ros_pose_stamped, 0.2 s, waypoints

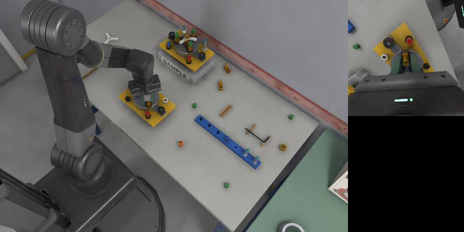R 399 53 100, 0 0 -100, -87 49 0, 24. Base. Camera 34 -464 1068, 35 35 -87, 69 -72 -1
pose: {position: {x: 0.3991, y: 0.0534, z: 0.1001}, orientation: {x: 0.503, y: -0.864, z: -0.002, w: 0.002}}
gripper: {position: 0.0244}
base: {forward: 0.0000, left: 0.0000, turn_left: 0.000}

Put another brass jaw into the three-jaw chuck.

pose: {position: {x: 0.3994, y: 0.0528, z: 0.1116}, orientation: {x: 0.503, y: -0.864, z: -0.002, w: 0.001}}
base: {forward: 0.0000, left: 0.0001, turn_left: 0.000}
